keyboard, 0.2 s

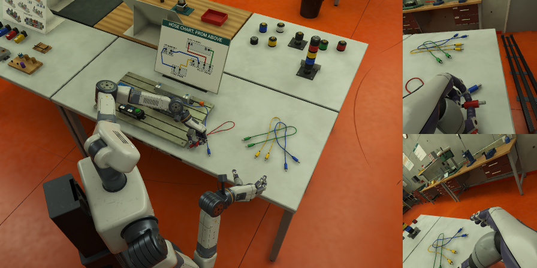R 140 1164 710, 22 38 90, 96 6 -26, 96, tips 15 -12 123, 21 106 124, 4 106 125, -13 107 122, -28 104 102. L -69 1367 1012, -4 88 -47, -100 -1 6, 2, tips 18 -34 106, 20 -57 108, 7 -44 63, -10 -42 57, -22 -41 52. Base. Camera 1400, -3 78 62, 100 4 0

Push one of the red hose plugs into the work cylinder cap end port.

L> r26 w33 i7 q2 j1 x2 little 0 -1 -1
